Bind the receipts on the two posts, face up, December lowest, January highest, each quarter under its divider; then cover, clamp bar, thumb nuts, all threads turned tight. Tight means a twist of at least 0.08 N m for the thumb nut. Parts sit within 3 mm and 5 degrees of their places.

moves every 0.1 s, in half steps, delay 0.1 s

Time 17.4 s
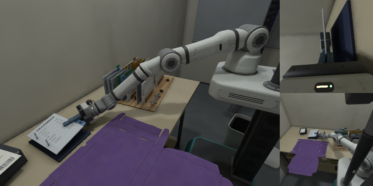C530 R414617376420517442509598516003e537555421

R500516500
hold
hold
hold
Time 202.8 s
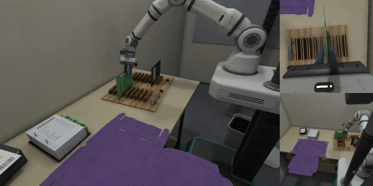C530 R480602475483591461408500540017e554487470

hold
R503494500
R503468500
R503438497498500499500
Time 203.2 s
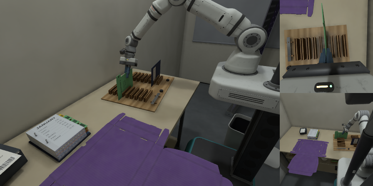C530 R480602475483591462408500540001e554487470

R498410490498504496500
R491406479497508492500
R478428462493516486500
R468464446489524482500
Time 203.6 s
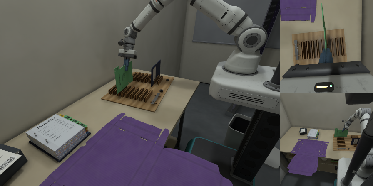C530 R479586473484591461410502543001e558478467

R461494435486528480500
R460506433484530478500
R460510433483530480500
R460512433482528481500
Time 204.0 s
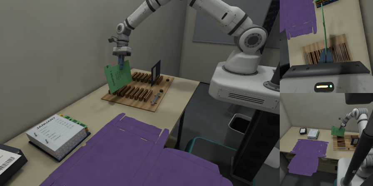C530 R472582461489589456421519558001e554481461

R460512433482528481500
R461512435480530483500
R460510436481530486500
R459510435479530487500
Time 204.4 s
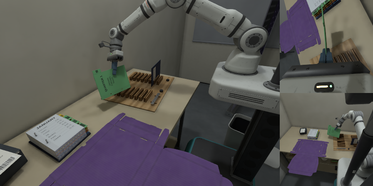C530 R463585447491585447438537570001e548490457

R459510435478528486500
R459510435476528487500
R459508435478530489500
R459508435477530490500
